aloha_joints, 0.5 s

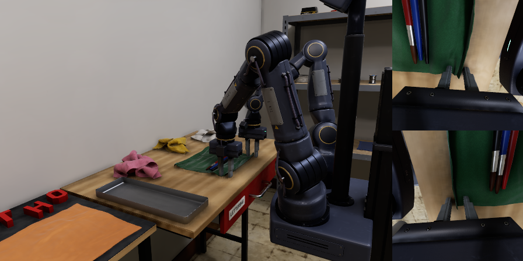R joints -23 14 -2 123 -23 52 -55, 335 -136 814, 0 1 -100, 100 2 0, 26. L joints -33 17 -10 122 -20 51 -52, 338 115 813, 0 0 -100, -100 -2 0, 25. Torso joints 359. Base. Camera -106 1013 1219, 52 -82 -24, -85 -53 -3
[-0.572, 0.295, -0.171, 2.126, -0.350, 0.895, -0.903, 0.23, -0.394, 0.245, -0.038, 2.154, -0.399, 0.908, -0.960, 0.23, 0.359, 0.000, 0.000, 0.000]

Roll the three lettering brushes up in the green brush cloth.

[-0.571, 0.298, -0.171, 2.123, -0.349, 0.895, -0.905, 0.18, -0.394, 0.247, -0.038, 2.152, -0.399, 0.907, -0.960, 0.18, 0.358, 0.000, 0.000, 0.000]
